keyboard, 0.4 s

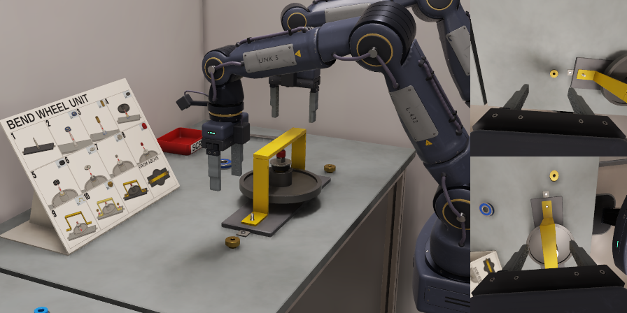R 136 468 1652, 0 100 1, 89 0 -45, 84. L -20 506 1336, 0 100 0, 45 0 89, 80. Base. Camera 1527, 0 33 94, 100 1 0

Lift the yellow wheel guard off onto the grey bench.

R> a12 f2 s24 k1 x14
